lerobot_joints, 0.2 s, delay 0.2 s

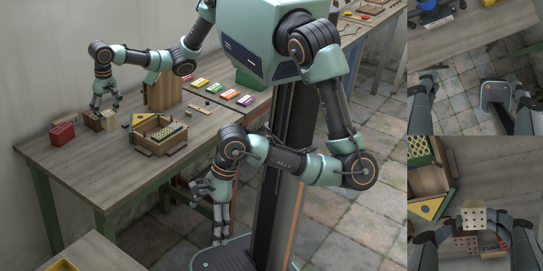R joints 9 26 103 27 -111 -11, 454 -360 999, 1 0 -100, 96 28 0, 38, tips 0 -30 145, 12 26 147, -12 26 147. L joints -13 35 132 31 -98 113, 386 312 1031, 25 0 -97, 0 -100 0, 126, tips 0 75 145, 12 -74 147, -12 -74 147. Torso joints 877. Base. Camera 743 972 1801, -38 -74 -56, -90 44 3
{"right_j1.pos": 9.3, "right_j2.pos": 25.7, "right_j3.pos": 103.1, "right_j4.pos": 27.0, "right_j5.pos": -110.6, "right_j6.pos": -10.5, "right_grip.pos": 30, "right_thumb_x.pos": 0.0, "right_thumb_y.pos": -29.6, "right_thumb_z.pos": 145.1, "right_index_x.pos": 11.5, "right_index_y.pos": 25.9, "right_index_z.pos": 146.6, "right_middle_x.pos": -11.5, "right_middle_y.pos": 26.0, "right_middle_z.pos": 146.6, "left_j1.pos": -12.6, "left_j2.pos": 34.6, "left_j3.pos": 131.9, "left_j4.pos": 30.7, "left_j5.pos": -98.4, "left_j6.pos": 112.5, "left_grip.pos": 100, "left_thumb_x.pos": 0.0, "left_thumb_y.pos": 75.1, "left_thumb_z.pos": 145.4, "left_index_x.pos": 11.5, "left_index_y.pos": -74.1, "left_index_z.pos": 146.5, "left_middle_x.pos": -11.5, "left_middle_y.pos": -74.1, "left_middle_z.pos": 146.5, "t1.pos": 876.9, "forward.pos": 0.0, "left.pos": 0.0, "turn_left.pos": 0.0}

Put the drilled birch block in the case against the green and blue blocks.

{"right_j1.pos": -12.9, "right_j2.pos": 38.8, "right_j3.pos": 125.1, "right_j4.pos": 39.4, "right_j5.pos": -104.8, "right_j6.pos": -1.1, "right_grip.pos": 19, "right_thumb_x.pos": 0.0, "right_thumb_y.pos": -13.6, "right_thumb_z.pos": 140.1, "right_index_x.pos": 11.5, "right_index_y.pos": 11.9, "right_index_z.pos": 142.5, "right_middle_x.pos": -11.5, "right_middle_y.pos": 13.0, "right_middle_z.pos": 142.6, "left_j1.pos": -12.5, "left_j2.pos": 34.4, "left_j3.pos": 131.8, "left_j4.pos": 30.6, "left_j5.pos": -98.5, "left_j6.pos": 112.3, "left_grip.pos": 100, "left_thumb_x.pos": 0.0, "left_thumb_y.pos": 75.2, "left_thumb_z.pos": 145.4, "left_index_x.pos": 11.5, "left_index_y.pos": -74.1, "left_index_z.pos": 146.5, "left_middle_x.pos": -11.5, "left_middle_y.pos": -74.1, "left_middle_z.pos": 146.5, "t1.pos": 876.9, "forward.pos": 0.0, "left.pos": 0.1, "turn_left.pos": 0.0}
